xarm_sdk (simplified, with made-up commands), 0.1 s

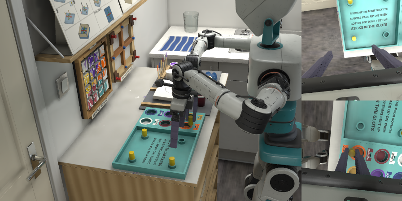R 380 83 75, 0 19 -98, 100 -3 -1, 21. L 381 360 176, 10 0 -100, 0 -100 0, 128. Base. Camera 136 1480 953, 26 -84 -48, -96 -26 -6
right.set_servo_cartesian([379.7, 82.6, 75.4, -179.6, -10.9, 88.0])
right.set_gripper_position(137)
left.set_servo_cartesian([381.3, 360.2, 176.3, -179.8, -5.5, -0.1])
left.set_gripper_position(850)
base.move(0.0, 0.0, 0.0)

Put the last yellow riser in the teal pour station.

right.set_servo_cartesian([393.5, 132.1, 73.4, -180.0, -11.4, 88.0])
right.set_gripper_position(0)
left.set_servo_cartesian([381.2, 360.1, 176.5, -179.9, -5.5, -0.1])
